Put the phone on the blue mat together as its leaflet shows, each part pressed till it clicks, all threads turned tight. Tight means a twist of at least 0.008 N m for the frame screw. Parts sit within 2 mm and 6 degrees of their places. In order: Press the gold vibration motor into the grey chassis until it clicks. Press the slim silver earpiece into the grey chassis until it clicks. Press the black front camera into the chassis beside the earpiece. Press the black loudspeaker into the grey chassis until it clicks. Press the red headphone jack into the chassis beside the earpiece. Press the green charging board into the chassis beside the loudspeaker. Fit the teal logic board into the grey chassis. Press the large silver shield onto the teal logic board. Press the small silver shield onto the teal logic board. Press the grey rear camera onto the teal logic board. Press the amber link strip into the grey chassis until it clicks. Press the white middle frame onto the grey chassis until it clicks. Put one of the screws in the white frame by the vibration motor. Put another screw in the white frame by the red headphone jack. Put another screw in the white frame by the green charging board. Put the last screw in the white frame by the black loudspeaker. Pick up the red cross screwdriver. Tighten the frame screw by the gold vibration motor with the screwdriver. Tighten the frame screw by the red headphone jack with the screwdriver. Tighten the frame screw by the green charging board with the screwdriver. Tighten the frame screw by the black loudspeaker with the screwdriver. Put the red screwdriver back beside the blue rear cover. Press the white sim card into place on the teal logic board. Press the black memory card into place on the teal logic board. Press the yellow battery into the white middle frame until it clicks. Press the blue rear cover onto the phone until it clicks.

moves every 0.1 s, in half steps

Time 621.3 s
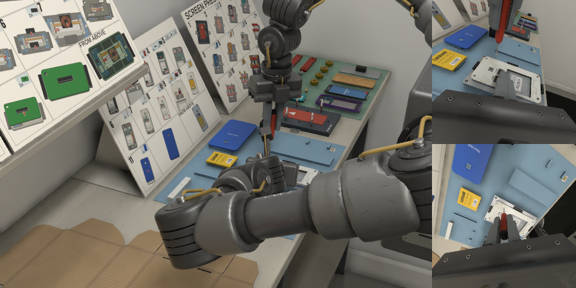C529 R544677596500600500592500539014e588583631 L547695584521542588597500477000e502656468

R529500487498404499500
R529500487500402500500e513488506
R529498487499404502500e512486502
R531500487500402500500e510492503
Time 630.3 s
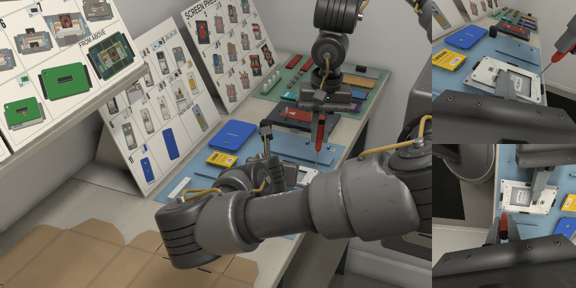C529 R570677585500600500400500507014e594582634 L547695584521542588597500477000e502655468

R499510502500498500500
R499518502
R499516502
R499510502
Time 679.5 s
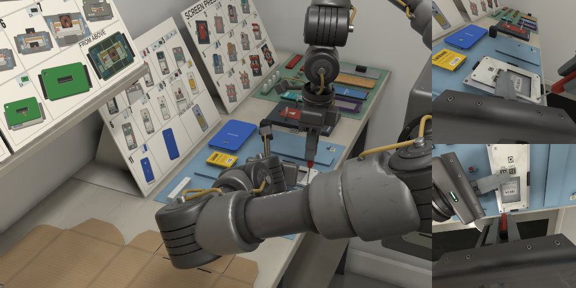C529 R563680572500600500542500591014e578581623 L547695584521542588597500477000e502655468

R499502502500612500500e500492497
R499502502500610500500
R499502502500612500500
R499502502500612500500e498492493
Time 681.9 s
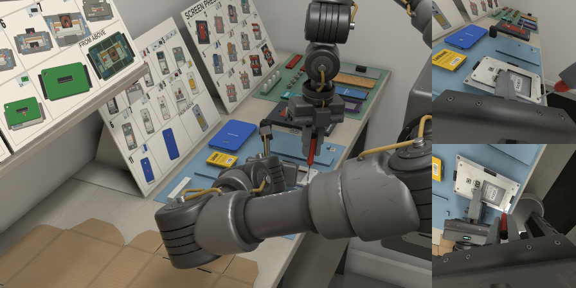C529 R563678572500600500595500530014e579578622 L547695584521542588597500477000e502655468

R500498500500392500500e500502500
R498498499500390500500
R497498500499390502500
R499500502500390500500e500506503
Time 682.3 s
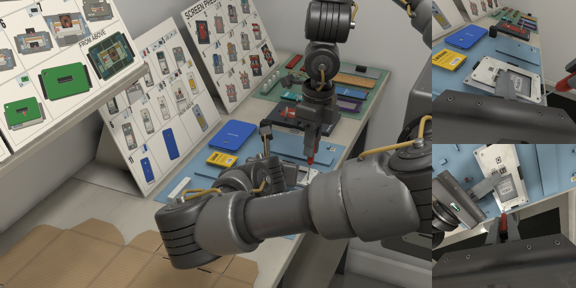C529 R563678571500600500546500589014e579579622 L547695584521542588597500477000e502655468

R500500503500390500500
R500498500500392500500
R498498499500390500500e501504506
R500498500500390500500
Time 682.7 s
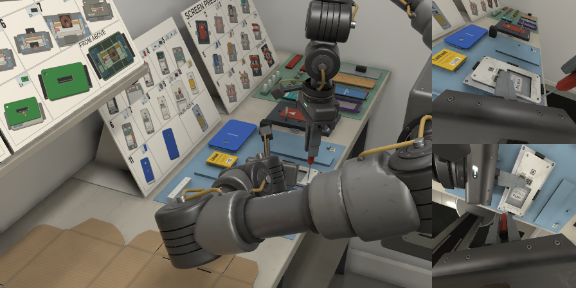C529 R563678571500600500470500595014e579580623 L547695584521542588597500477000e502655468

R499500502500390500500e500504503
R499500502500392500500
R499498502500390500500e502502504
R500498500498390499500
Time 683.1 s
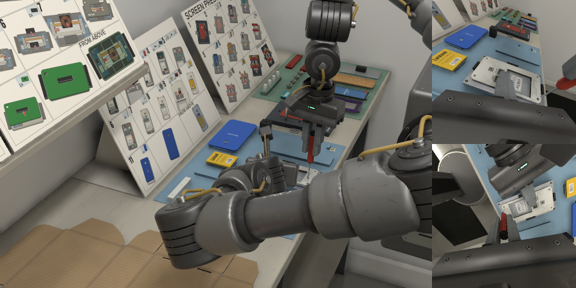C529 R563677571500600500411500546014e579581623 L547695584521542588597500477000e502655468

R500498500500390500500e502500504
R500500500500398500500
R499500502500434500500
R499500502498474499500
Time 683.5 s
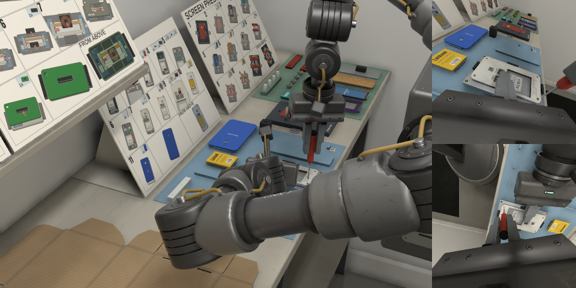C529 R563677571500600500401500490014e579582624 L547695584521542588597500477000e502655468

hold
R500502500500500500500
hold
hold
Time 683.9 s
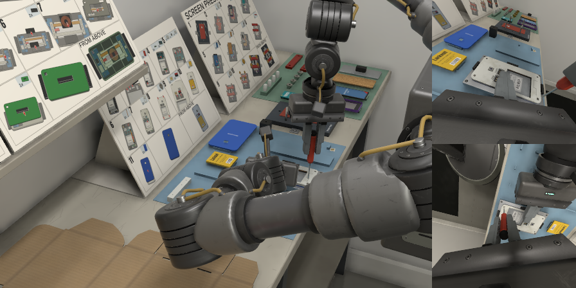C529 R564677571500600500401500489014e579582624 L547695584521542588597500477000e502655468

hold
hold
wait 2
R499508502500488500500
R499514502500478500500
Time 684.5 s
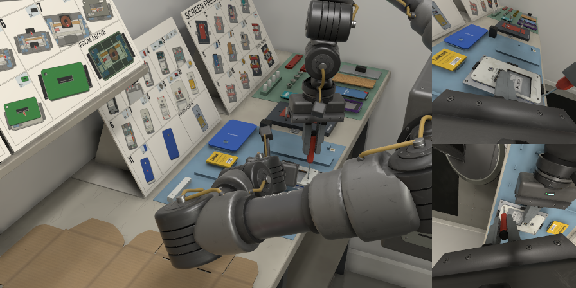C529 R564678571500600500401500486014e579582624 L547695584521542588597500477000e502655468

R499514502500482500500
R499510502
hold
R500504500500508500500
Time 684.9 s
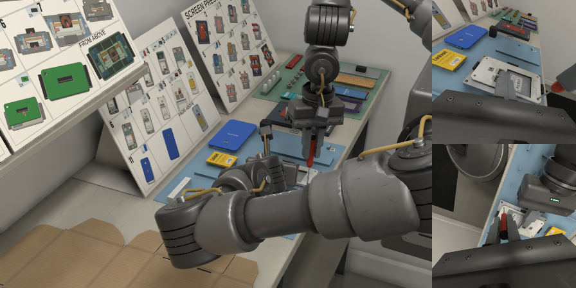C529 R563680571500600500402500478014e578585624 L547695584521542588597500477000e502655468

R499504502500544500500e498494496
R499504502500584500500
R499502502500608500500
R499502502500612500500
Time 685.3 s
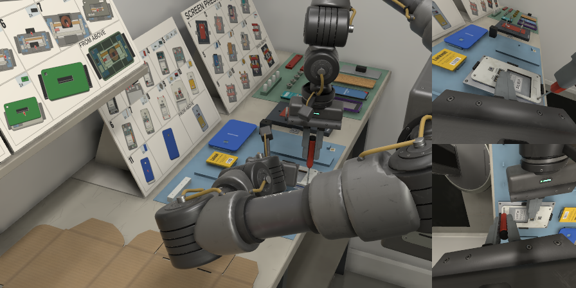C529 R563680571500600500404500528014e578584624 L547695584521542588597500477000e502655468

R499502502500612500500e501492498
R499502502500612500500
R499502502500612500500
R499502502500614500500e500492497
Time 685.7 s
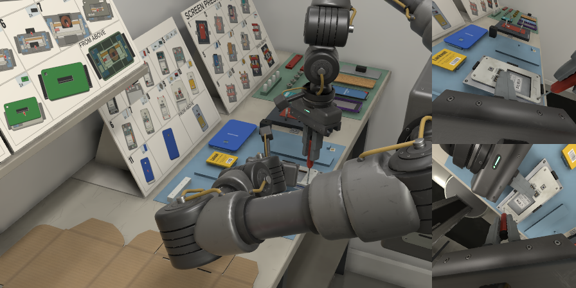C529 R563680571500600500453500588014e578583623 L547695584521542588597500477000e502656468

R499502502500614500500
R499502502500612500500
R499502502500612500500e498494496
R499502502500612500500
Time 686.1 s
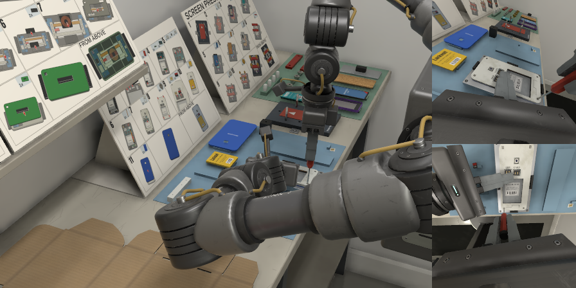C529 R563680572500600500531500595014e578581623 L547695584521542588597500477000e502655468

R499502502500612500500
R499502502500614500500e500492497
R499502502500614500500
R499502502500612500500
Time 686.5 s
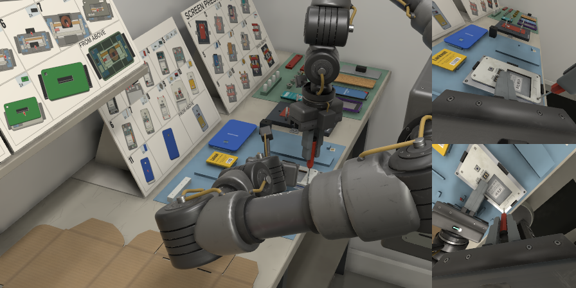C529 R563680572500600500590500543014e578580622 L547695584521542588597500477000e502655468

R499502502500612500500
R499502502500612500500e498490493
R499502502500612500500
R499502502500612500500
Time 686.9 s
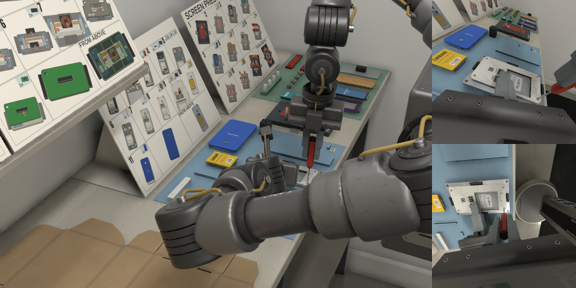C529 R564680572500600500594500466014e578578621 L547695584521542588597500477000e502655468

R499502502500612500500e498492496
R499502502500612500500
R499502502500612500500
R499500502500606500500
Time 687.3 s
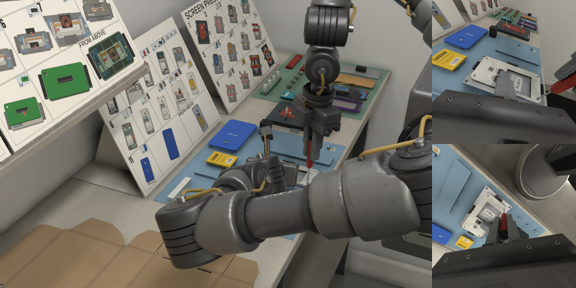C529 R564680572500600500541500409014e578577621 L547695584521542588597500477000e502655468

R499498502500568500500e499490494
R499494502500520500500
R499494502500460500500
R499496502500416500500
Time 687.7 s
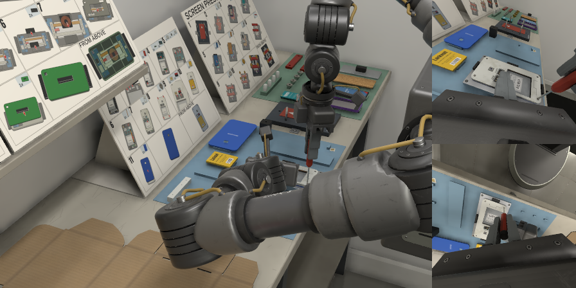C529 R564679572500600500523500403014e578576620 L547695584521542588597500477000e502655468

R499498502500396500500
R499500502500392500500e500502500
R500500500500390500500
R498498499500390500500
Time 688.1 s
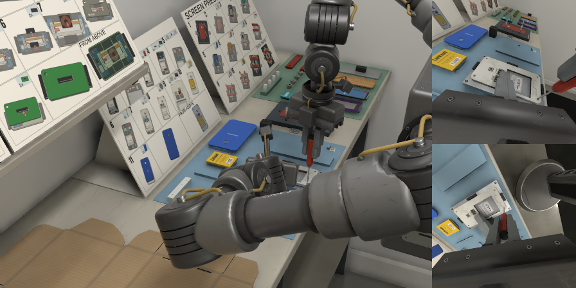C529 R563679572500600500584500445014e579577621 L547695584521542588597500477000e502655468

R499498502500390500500
R499498502500390500500e500502503
R499498502500390500500
R499498502500390500500
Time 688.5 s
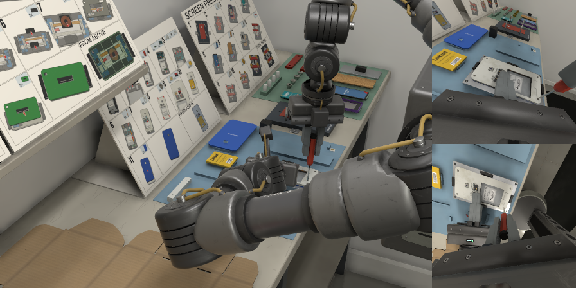C529 R563678572500600500598500521014e579578622 L547695584521542588597500477000e502655468

R500500500499390502500e503504503
R500500500499390502500
R499498502500390500500
R497498500500390500500
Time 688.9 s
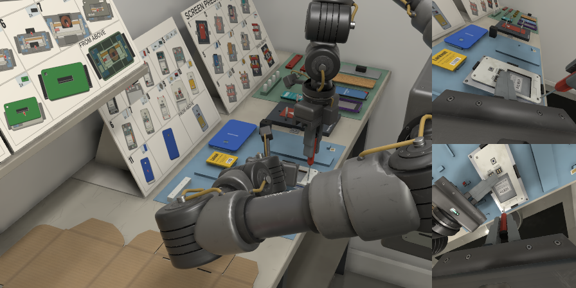C529 R563678572500600500554500584014e579579623 L547695584521542588597500477000e502655468

R499500502500392500500e502504501
R500500500500392500500
R500498500500390500500
R500498500500388500500
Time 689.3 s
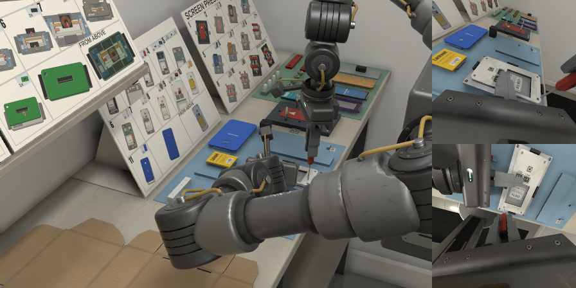C529 R563678571500600500479500598014e579580623 L547695584521542588597500477000e502656468

R499498502500390500500e502502504
R500498500499392502500
R500498500500390500500e500502503
R500500500500390500500
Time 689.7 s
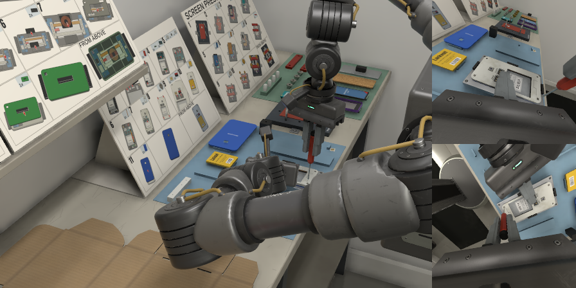C529 R564677571500600500416500554014e579581624 L547695584521542588597500477000e502655468

R499500502500390500500e500502500
R499500502498398499500
R499498502500434500500
R499500502500474500500
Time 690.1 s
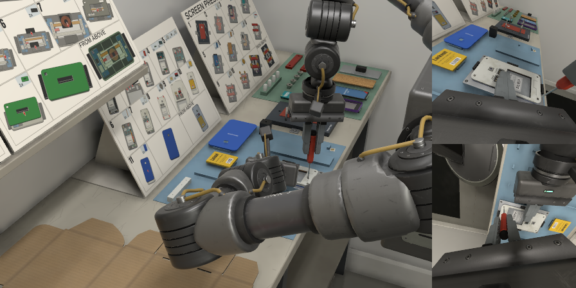C529 R563677571500600500400500491014e580582624 L547695584521542588597500477000e502655468

hold
hold
hold
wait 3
R500510500500496500500
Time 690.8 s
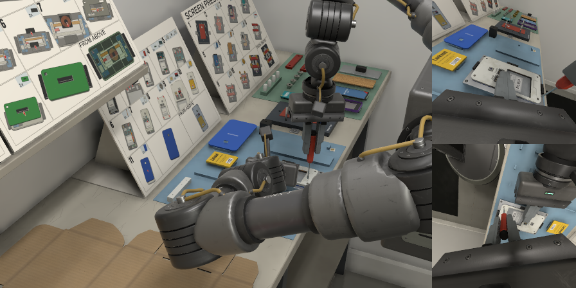C529 R563677571500600500401500489014e580582624 L547695584521542588597500477000e502656468

R500516500500494500500
R500516500
R500510500500498500500
R500506500
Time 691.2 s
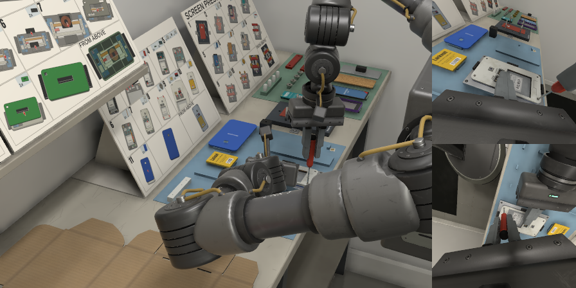C529 R564680571500600500401500486014e578585624 L547695584521542588597500477000e502655468

R499504502500506500500
R499504502500544500500
R499504502500584500500e498494496
R499504502500606500500
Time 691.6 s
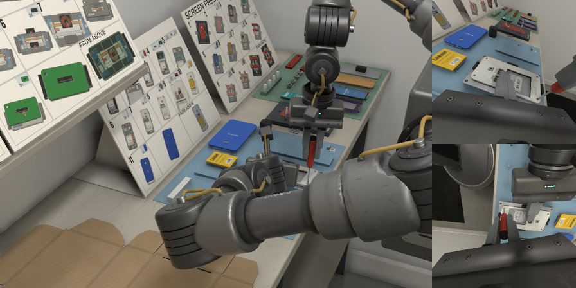C529 R564680571500600500401500515014e578584624 L547695584521542588597500477000e502655468

R499504502500610500500
R499504502500610500500e500494500
R499504502500612500500
R499504502500612500500
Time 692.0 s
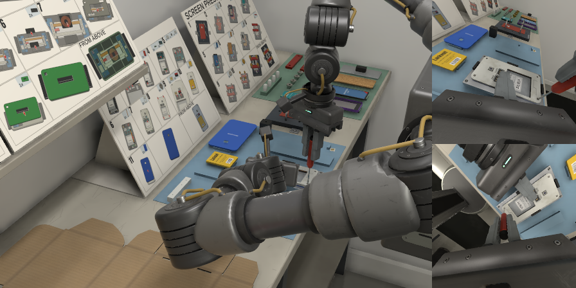C529 R563680571500600500441500581014e578583623 L547695584521542588597500477000e502655468

R499504502500610500500e498494496
R499504502500610500500
R499504502500610500500
R500504503500610500500
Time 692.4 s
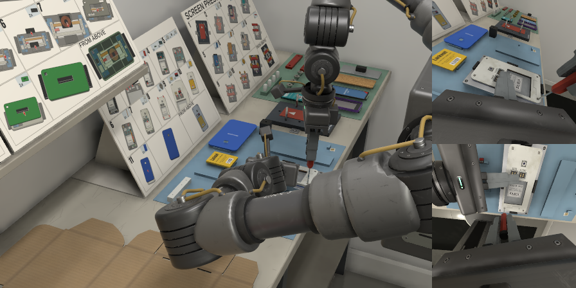C529 R563680571500600500516500599014e578582623 L547695584521542588597500477000e502655468

R500504503500610500500e500494500
R500504503498610499500
R499504502498610499500
R499504502500610500500e497492495
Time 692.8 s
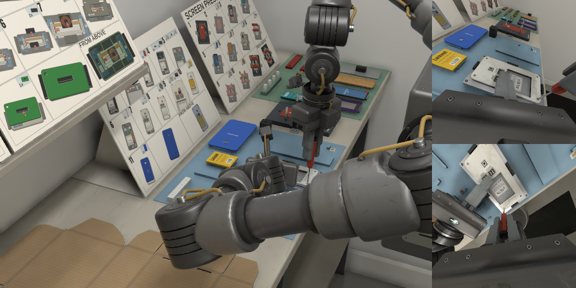C529 R563680571500600500582501558014e578581623 L547695584521542588597500477000e502655468

R499504502500610500500
R499504502500612500500
R499504502501612498500e495496496
R499504502498612499500
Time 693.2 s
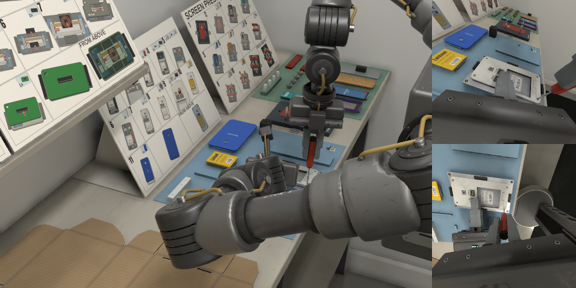C529 R563680571499600500599501483014e578579622 L547695584521542588597500477000e502655468

R500504503500610500500e498492493
R502504501500610500500
R500504500500610500500
R500504500498610499500e498496496
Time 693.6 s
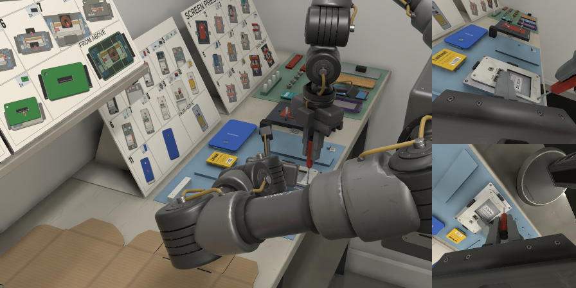C529 R564680571499600501557501418014e578577621 L547695584521542588597500477000e502655468

R499504502498602499500
R499500502498566499500
R499498502500520500500
R499496502500462500500
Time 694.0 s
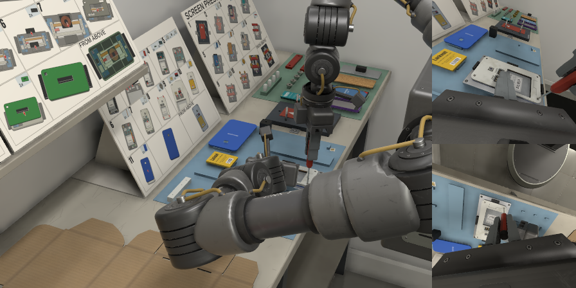C529 R564680572500600500513500401014e578576620 L547695584521542588597500477000e502655468

R499496502500416500500e502498501
R499498502500394500500
R499498502500390500500
R500498500500390500500e502504504
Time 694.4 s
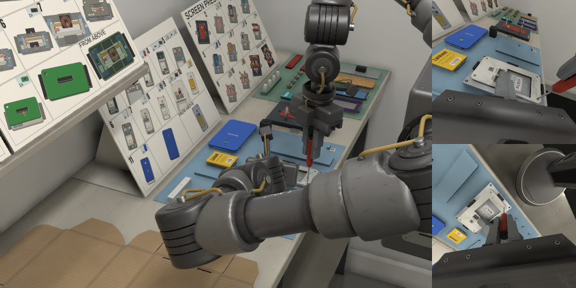C529 R564679572500600500571500430014e578577621 L547695584521542588597500477000e502655468

R499498502500390500500
R497498500500392500500
R497500500500392500500e502504504
R499500502500390500500
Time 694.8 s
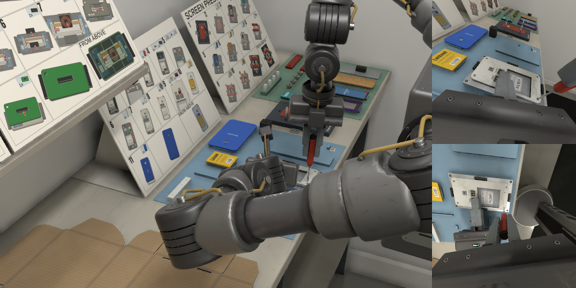C529 R563679571500600500600500501014e579578622 L547695584521542588597500477000e502655468

R500498500500390500500
R500498500500390500500e501506506
R500500500500392500500
R499500502500392500500e502502504
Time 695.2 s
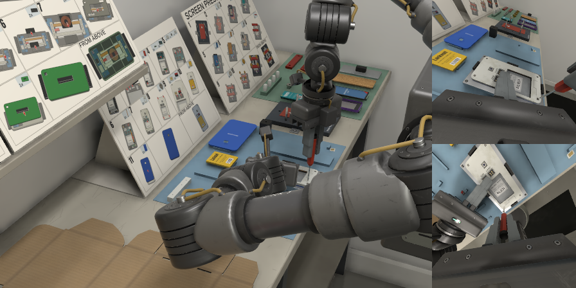C529 R563678571500600500570500571014e579579622 L547695584521542588597500477000e502655468

R499498502500390500500
R499498502499390502500
R500498500500390500500e500504503
R500500500500390500500
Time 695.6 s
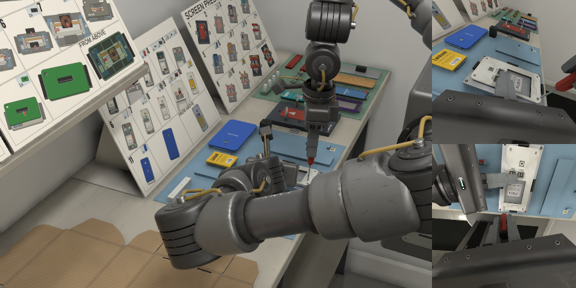C529 R564678571500600500499500600014e579580623 L547695584521542588597500477000e502656468

R500498500500390500500e500500500
R500498500498390499500
R499498502500390500500
R499500502500390500500e500504503
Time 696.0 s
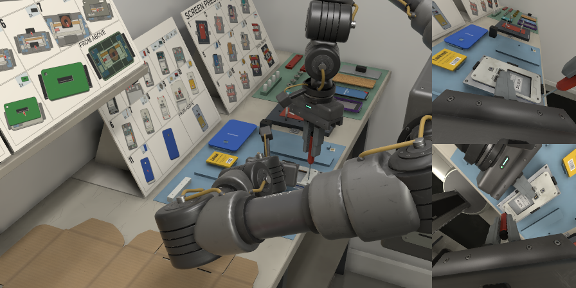C529 R564678571500600500429500571014e579581624 L547695584521542588597500477000e502655468

R499500502500388500500
R500498500500390500500
R500498500500398500500e500504503
R500500500500434500500
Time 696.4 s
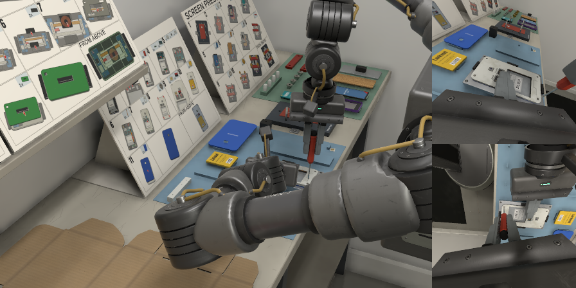C529 R564677571500600500400500501014e579582624 L547695584521542588597500477000e502655468

R499502502500474500500
hold
hold
hold
hold
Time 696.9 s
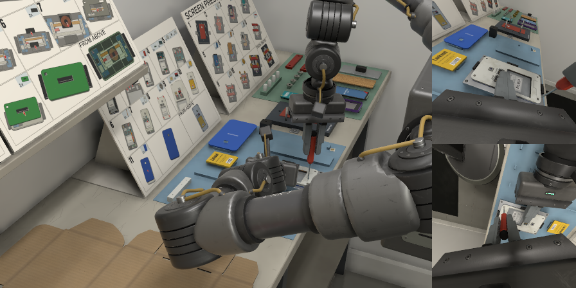C529 R564677571500600500401500489014e579582624 L547695584521542588597500477000e502655468

hold
hold
R499502502500460500500
R499502502500422500500
R499504502500404500500e499506502
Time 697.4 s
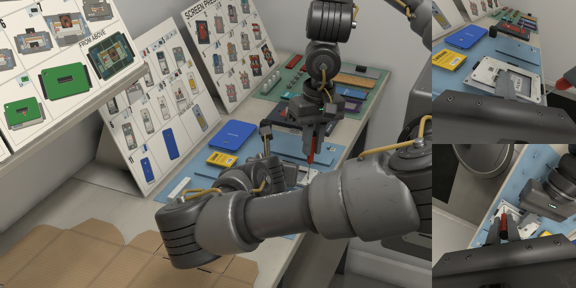C529 R564678571500600500410500456014e579583624 L547695584521542588597500477000e502655468

R500504500500410500500
R500508500500442500500
R499510502
R499510502
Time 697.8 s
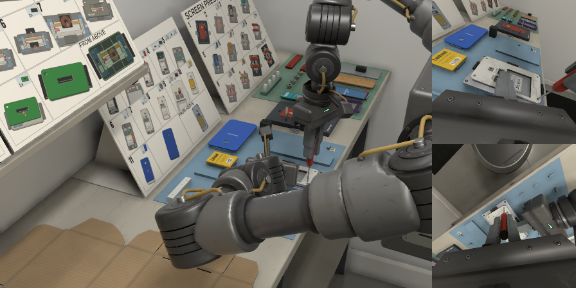C529 R563679571500600500430500428014e579585625 L547695584521542588597500477000e502655468

R499508502
R500506500
R500504500500508500500
R500504500500546500500
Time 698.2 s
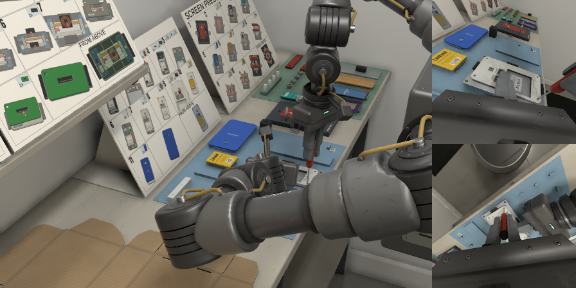C529 R564680571500600500427500432014e578586625 L547695584521542588597500477000e502655468

R499504502498588499500e501494498
R499502502498610499500
R499502502500616500500
R500502500500614500500e498494496
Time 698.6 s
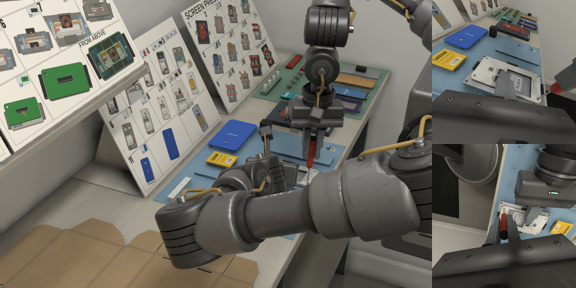C529 R564680571500600500400500503014e578585624 L547695584521542588597500477000e502655468

R499502502500614500500
R499502502500616500500
R499502502500616500500e500494497
R499502502500618500500
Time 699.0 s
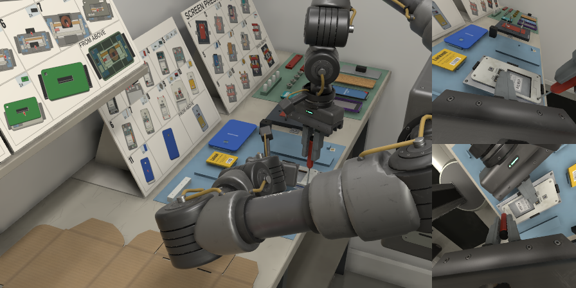C529 R563680571500600500434500575014e578584624 L547695584521542588597500477000e502655468

R499502502500616500500
R499502502500616500500e500492497
R499502502500616500500
R499502502500616500500
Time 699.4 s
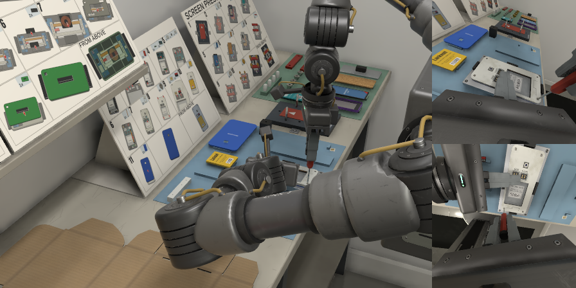C529 R563680571500600500511500599014e578582623 L547695584521542588597500477000e502656468

R499502502500616500500e498494496
R499502502498618499500
R499502502500616500500
R500502500500616500500e498492493
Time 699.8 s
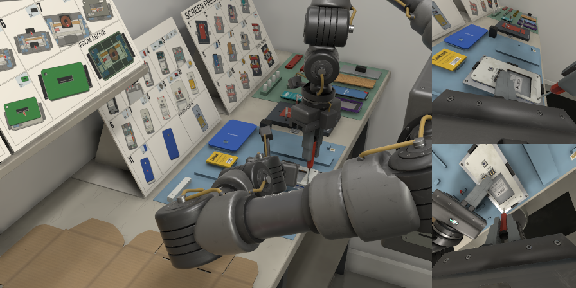C529 R563680572500600500581500558014e578581623 L547695584521542588597500477000e502655468

R500502500500614500500
R499502502500616500500
R499502502498616499500e499490494
R499502502498616499500
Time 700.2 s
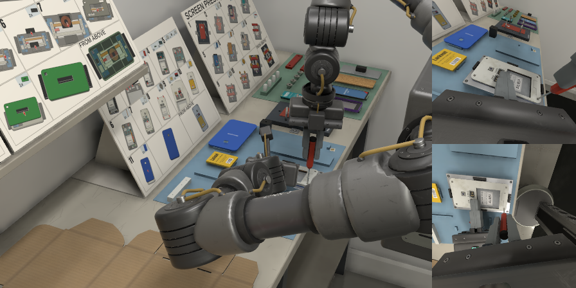C529 R564680572500600500598500481014e578579622 L547695584521542588597500477000e502655468

R500502500500616500500
R500502500500618500500
R499502502500616500500
R499502502500616500500e498490493
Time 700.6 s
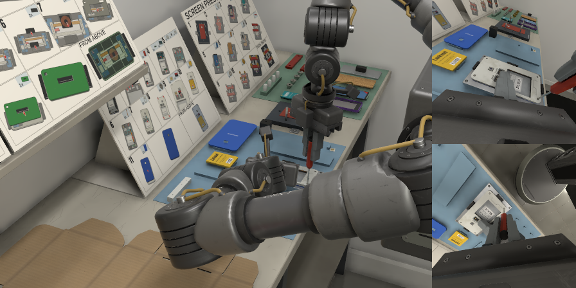C529 R564680572500600500551500414014e578578621 L547695584521542588597500477000e502655468

R499500502500610500500
R499498502500570500500
R499496502500520500500
R499494502500460500500
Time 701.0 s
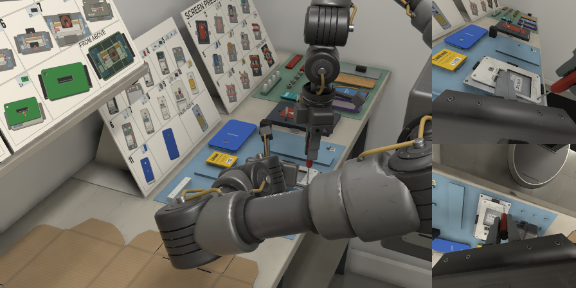C529 R564680572500600500517500401014e578577620 L547695584521542588597500477000e502656468

R499496502500416500500
R499498502500394500500e502504504
R499498502500390500500
R499496502500392500500e502500501
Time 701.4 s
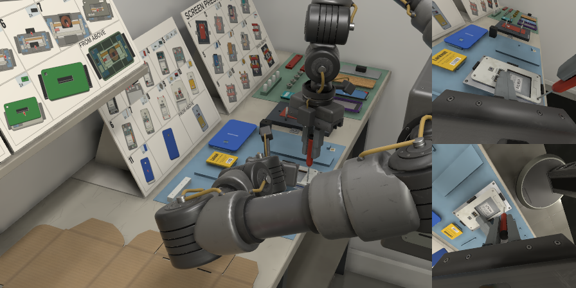C529 R563679572500600500579500438014e578577621 L547695584521542588597500477000e502655468

R500498500500390500500
R500498500500390500500
R499498502500392500500e502502501
R497498500500390500500
